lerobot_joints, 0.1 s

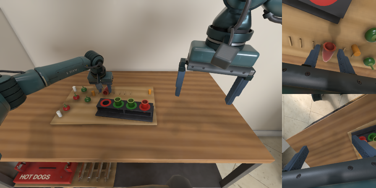R joints 114 27 -88 104 -66 97 -101, 387 -66 273, 0 0 -100, 0 100 0, 110. L joints 75 47 -79 72 -109 76 -141, 598 352 41, 24 7 -97, -24 97 1, 44. Torso joints 384. Base. Camera 111 21 481, 74 19 -65, 25 -97 0
{"right_j1.pos": 113.9, "right_j2.pos": 27.3, "right_j3.pos": -87.9, "right_j4.pos": 103.9, "right_j5.pos": -66.0, "right_j6.pos": 97.2, "right_j7.pos": -101.4, "right_grip.pos": 100, "left_j1.pos": 74.8, "left_j2.pos": 47.3, "left_j3.pos": -79.0, "left_j4.pos": 72.3, "left_j5.pos": -109.0, "left_j6.pos": 75.8, "left_j7.pos": -140.6, "left_grip.pos": 40, "t1.pos": 384.3, "forward.pos": 0.0, "left.pos": 0.0, "turn_left.pos": 0.0}

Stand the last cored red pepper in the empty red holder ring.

{"right_j1.pos": 113.9, "right_j2.pos": 27.3, "right_j3.pos": -87.9, "right_j4.pos": 103.9, "right_j5.pos": -66.0, "right_j6.pos": 97.2, "right_j7.pos": -101.4, "right_grip.pos": 100, "left_j1.pos": 73.8, "left_j2.pos": 47.0, "left_j3.pos": -79.3, "left_j4.pos": 71.8, "left_j5.pos": -109.4, "left_j6.pos": 74.5, "left_j7.pos": -140.6, "left_grip.pos": 40, "t1.pos": 384.3, "forward.pos": 0.0, "left.pos": 0.1, "turn_left.pos": 0.0}
